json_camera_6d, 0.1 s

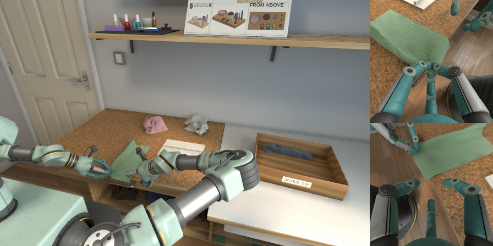R -208 230 901, -60 37 71, 78 10 61, 55, tips 0 -36 146, 31 18 146, -31 18 146. L -353 227 943, 73 41 55, 60 -1 -80, 0, tips 0 6 147, 6 -3 148, -9 -6 149. Base. Camera 666, 1 -88 -47
{"right": {"position": [-0.208, 0.230, 0.901], "rotation": [-0.159, -0.922, 0.353, 0.785, 0.099, 0.612], "gripper": 0.055, "thumb": [0.000, -0.036, 0.146], "index": [0.031, 0.018, 0.146], "middle": [-0.031, 0.018, 0.146]}, "left": {"position": [-0.353, 0.227, 0.943], "rotation": [0.325, -0.911, 0.255, 0.602, -0.009, -0.799], "gripper": 0.000, "thumb": [0.000, 0.006, 0.147], "index": [0.006, -0.003, 0.148], "middle": [-0.009, -0.006, 0.149]}, "base": [0.000, 0.000, 0.000]}

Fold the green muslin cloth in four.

{"right": {"position": [-0.208, 0.230, 0.901], "rotation": [-0.159, -0.922, 0.353, 0.785, 0.099, 0.611], "gripper": 0.055, "thumb": [0.000, -0.036, 0.146], "index": [0.031, 0.018, 0.146], "middle": [-0.031, 0.018, 0.146]}, "left": {"position": [-0.353, 0.227, 0.943], "rotation": [0.325, -0.911, 0.255, 0.602, -0.009, -0.799], "gripper": 0.005, "thumb": [0.000, -0.008, 0.140], "index": [-0.010, 0.006, 0.137], "middle": [0.010, 0.006, 0.136]}, "base": [0.000, 0.000, 0.000]}
